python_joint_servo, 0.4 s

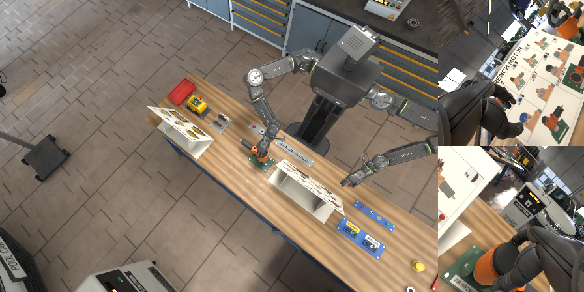R joints 98 33 -128 108 42 -54 99, 532 -122 173, -2 0 -100, 100 0 -2, 65, tips 13 1 105, 20 78 105, 6 78 105, -8 34 50, -18 34 45. L joints 47 99 -82 131 -2 -19 75, 413 341 218, 34 0 -94, -87 38 -31, 34, tips 12 -16 104, 20 -62 106, 6 -62 105, -9 -34 55, -18 -33 50. Torso joints 915. Base. Camera 967 95 1548, -20 -31 -93, -65 76 -12
right.servo_j([1.713, 0.576, -2.231, 1.878, 0.738, -0.938, 1.734])
right.gripper.move(0.065)
right.move_thumb(0.013, 0.001, 0.105)
right.move_index(0.020, 0.078, 0.105)
right.move_middle(0.006, 0.078, 0.105)
right.move_ring(-0.008, 0.034, 0.050)
right.move_little(-0.018, 0.034, 0.045)
left.servo_j([0.815, 1.726, -1.435, 2.284, -0.035, -0.332, 1.306])
left.gripper.move(0.034)
left.move_thumb(0.012, -0.016, 0.104)
left.move_index(0.020, -0.062, 0.106)
left.move_middle(0.006, -0.062, 0.105)
left.move_ring(-0.009, -0.034, 0.055)
left.move_little(-0.018, -0.033, 0.050)
torso.move(0.915)
base.move(0.000, 0.000, 0.000)

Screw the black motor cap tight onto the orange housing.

right.servo_j([1.764, 0.663, -2.329, 1.770, 1.053, -0.344, 0.781])
right.gripper.move(0.066)
right.move_thumb(0.013, 0.000, 0.105)
right.move_index(0.020, 0.079, 0.105)
right.move_middle(0.006, 0.079, 0.105)
right.move_ring(-0.008, 0.034, 0.055)
right.move_little(-0.018, 0.033, 0.050)
left.servo_j([0.818, 1.721, -1.443, 2.277, -0.049, -0.331, 1.317])
left.move_little(-0.017, -0.033, 0.050)
torso.move(0.917)
